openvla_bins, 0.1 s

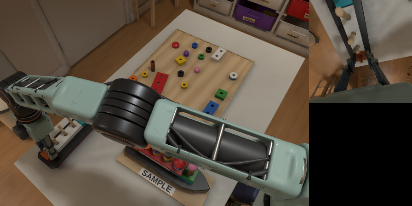R -357 157 746, -8 68 73, 82 46 -34, 37. Base. Camera 767, -2 -55 -83

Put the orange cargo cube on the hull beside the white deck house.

128 128 128 128 128 128 100 128 128 128
